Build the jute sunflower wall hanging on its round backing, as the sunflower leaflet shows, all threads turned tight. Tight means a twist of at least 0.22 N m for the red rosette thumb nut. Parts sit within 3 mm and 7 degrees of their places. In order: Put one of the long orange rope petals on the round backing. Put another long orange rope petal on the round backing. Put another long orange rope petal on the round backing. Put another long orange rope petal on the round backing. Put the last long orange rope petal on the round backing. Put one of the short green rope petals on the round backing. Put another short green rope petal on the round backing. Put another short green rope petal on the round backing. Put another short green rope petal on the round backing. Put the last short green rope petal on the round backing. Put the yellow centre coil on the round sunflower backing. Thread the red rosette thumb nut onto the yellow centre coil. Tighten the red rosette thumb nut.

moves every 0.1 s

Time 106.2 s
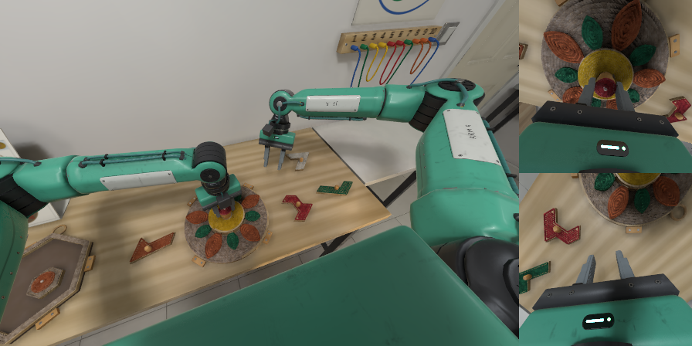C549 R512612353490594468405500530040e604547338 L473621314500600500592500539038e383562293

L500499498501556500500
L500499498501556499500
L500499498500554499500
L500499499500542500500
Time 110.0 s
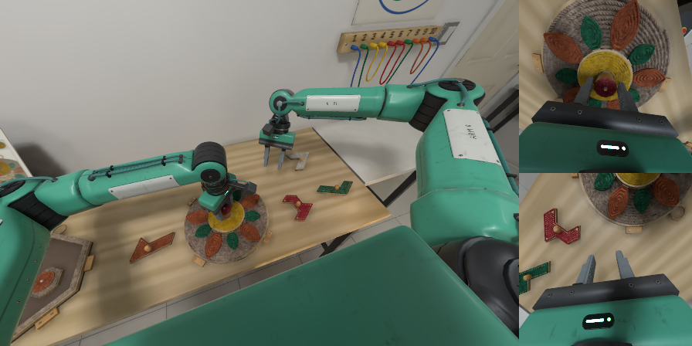C549 R512612353490594468405500530040e604547338 L473621314500600500455500410047e383575292

L499500499500471500500
L500500499500486500500
L500499499500495500500
hold
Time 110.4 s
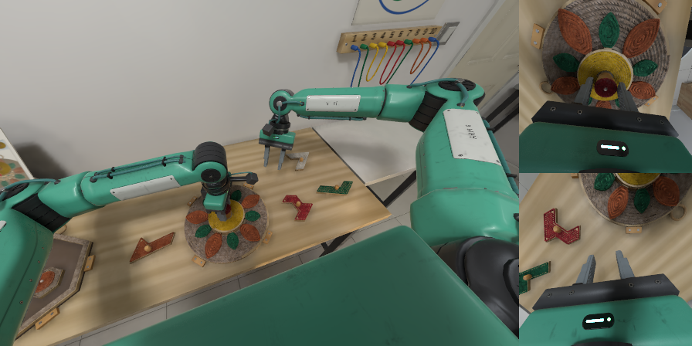C549 R512612353490594468405500530040e604547338 L473621314500600500490500401047e384577291

L499499499
hold
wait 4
L499499499500507500473
L499499498500516500500
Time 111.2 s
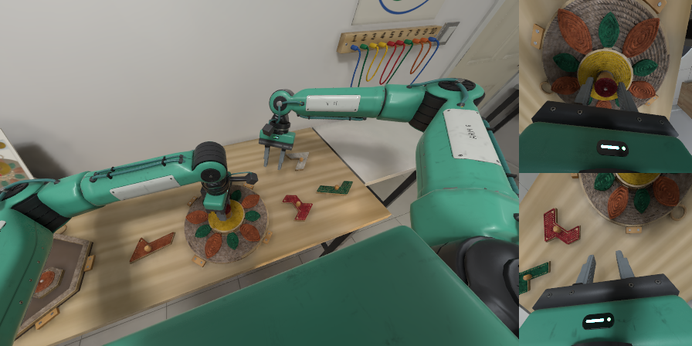C549 R512612353490594468405500530040e604547338 L473621314500600500487500401039e384577291

L499499499500533500500e498491501
L499500499500547499500
L499500499501555499500
L499500499501556500500
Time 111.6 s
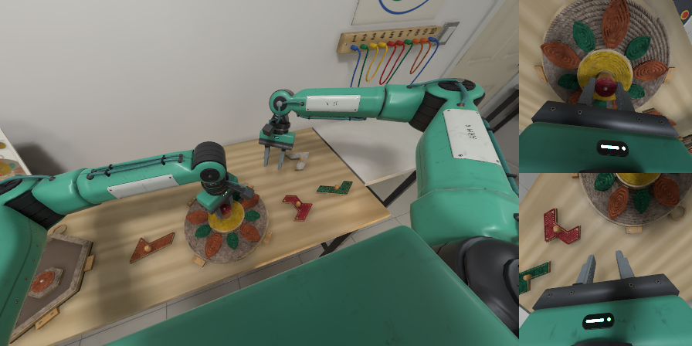C549 R512612353490594468405500530040e604547338 L473621314500600500433500426038e383574292

L499500499501556500500
L499500499501556500500
L499500499501557499500e498491500
L499499499500557499500
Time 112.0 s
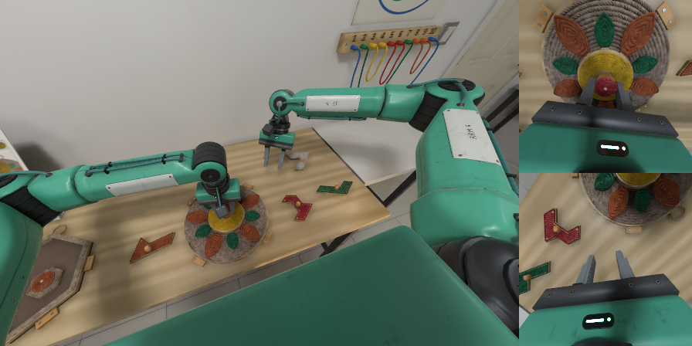C549 R512612353490594468405500530040e604547338 L473621314500600500400500498038e383570292

L499499499500556499500
L499499499500556499500
L499499499501556499500
L499499499500556499500e498492500
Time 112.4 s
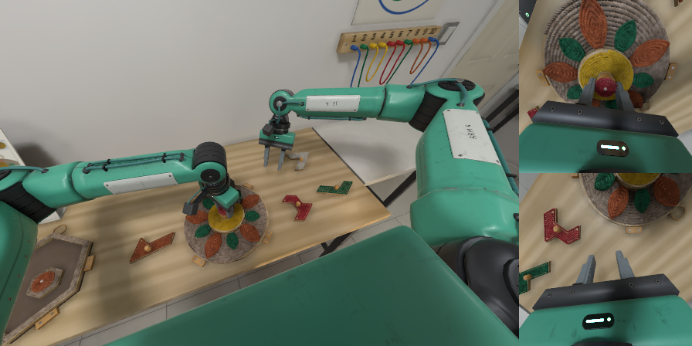C549 R512612353490594468405500530040e604547338 L472621314500600500423500564038e382568293

L499499499500556499500
L499500499500557500500
L500500499500556500500
L499500499500556500500
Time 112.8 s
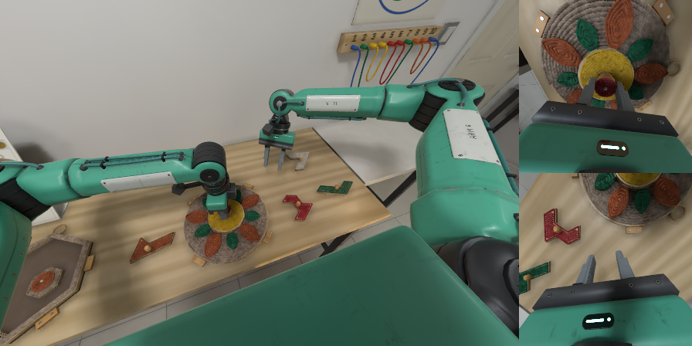C549 R512612353490594468405500530040e604547338 L473621314500600500504500600038e382565293

L499500499500556500500e501493501
L499500499500557500500
L499500499500557500500
L500499499501556500500
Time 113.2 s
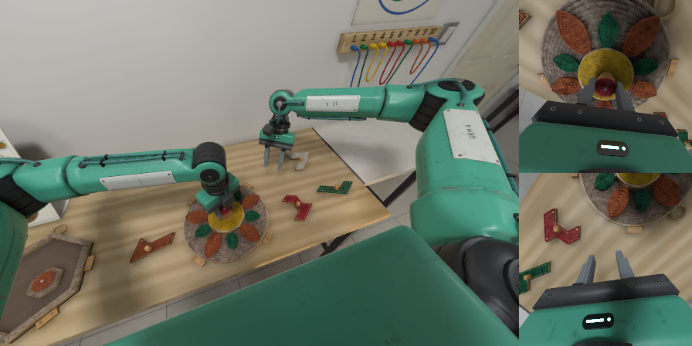C549 R512612353490594468405500530040e604547338 L472621314500600500576500565038e382562293

L500499499501556500500
L500499499500556499500e499494500
L500499499500556499500
L500499499501554499500
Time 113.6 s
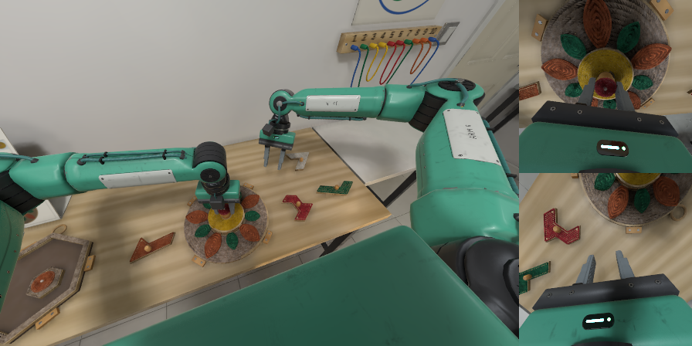C549 R512612353490594468405500530040e604547338 L473621314500600499600500500038e383560293

L500499499501543499500
L500499499501529499500
L500499499500514499500
hold
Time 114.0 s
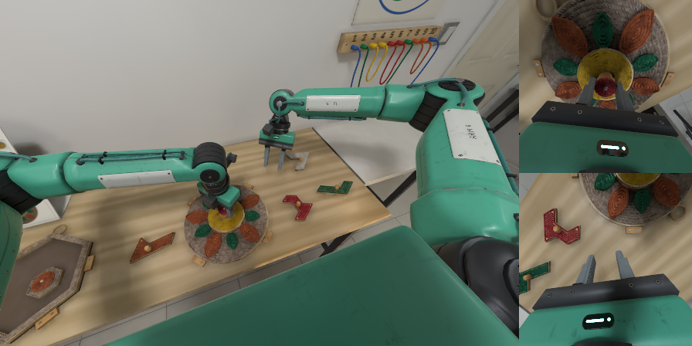C549 R512612353490594468405500530040e604547338 L472621314500600500585500447038e383559293

hold
L500499499500494499510
L500499499500484499509
L500499499500467500500e500501500
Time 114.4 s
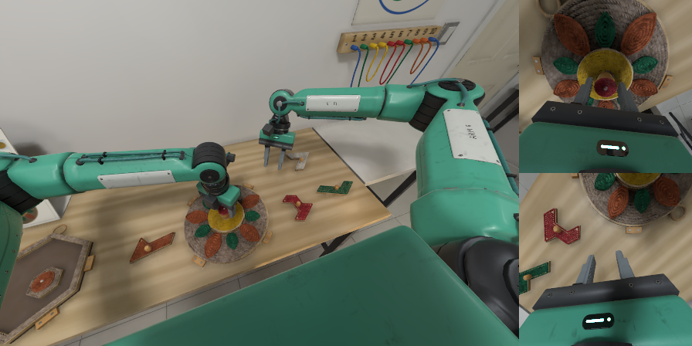C549 R512612353490594468405500530040e604547338 L473621314500600500588500452048e382560293

L499500499499453500500
L500500499500446500500
L500500498500444500500
L500499498500443500500e498504499
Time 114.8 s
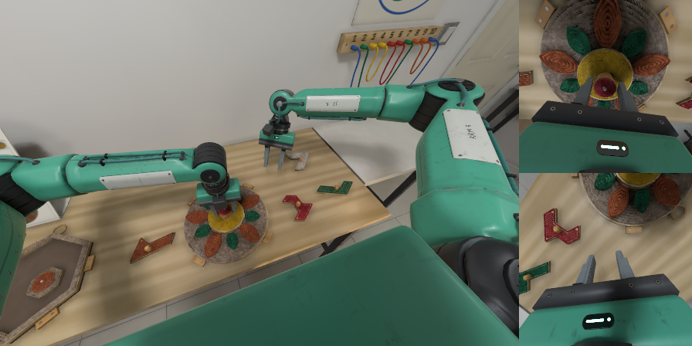C549 R512612353490594468405500530040e604547338 L473621314500600500596500527047e383562293

L499499499500444500500
L499499499500444500500
L499500499500444500500
L500499499500444500500e501504500
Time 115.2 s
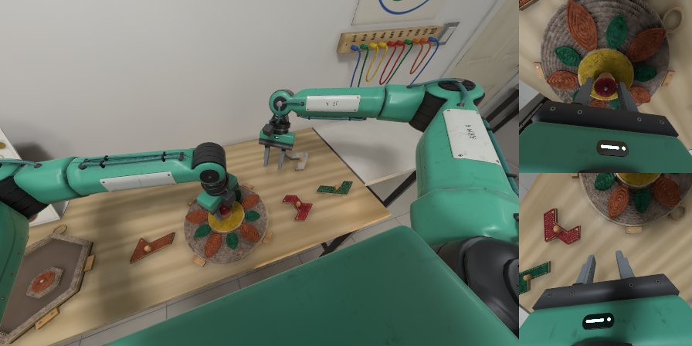C549 R512612353490594468405500530040e604547338 L472621314500600500546500589047e382564293

L500499499499444500500
L500499499499444500500
L499500498500443500500
L499499499500443500500e499504499
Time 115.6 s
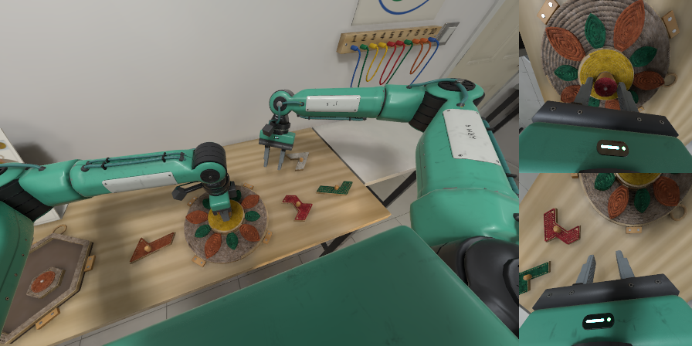C549 R512612353490594468405500530040e604547338 L473621314500600500467500594047e382566293

L499499499500444500500
L500499499500444500500
L500500498500444500500
L499500498500444500500
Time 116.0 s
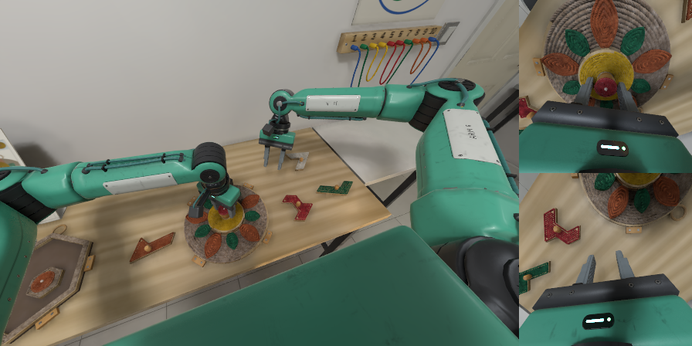C549 R512612353490594468405500530040e604547338 L473621314500600500413500550047e382568292

L499499499500444500500
L500499499499443500500e500506499
L500499499499443500500
L500499499500444500500
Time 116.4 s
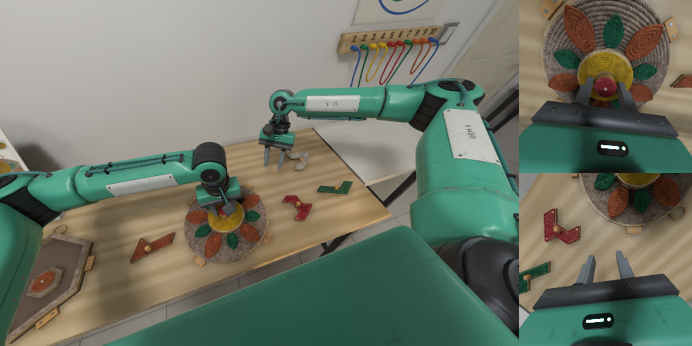C549 R512612353490594468405500530040e604547338 L473621314500600500404500471047e383572292

L500500499500444500500
L499500499500444500500
L499499499500446500500e501506499
L500499499500458500500
